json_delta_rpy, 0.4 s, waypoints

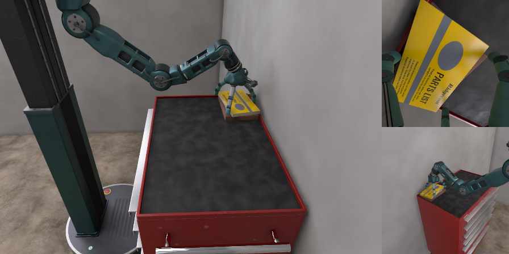R 643 10 40, -5 -1 -100, -98 -17 5, 148, tips 0 -98 144, 83 48 145, -83 48 145. Camera 428 -972 592, 3 82 -57, 100 -4 0

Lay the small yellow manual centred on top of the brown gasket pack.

{"arm": {"position": {"x": 0.0, "y": 0.0, "z": 6.8}, "thumb": {"thumb_x": 0.0, "thumb_y": -0.6, "thumb_z": -0.6}, "index": {"index_x": 2.2, "index_y": 1.1, "index_z": -2.2}, "middle": {"middle_x": -2.2, "middle_y": 1.1, "middle_z": -2.2}}}
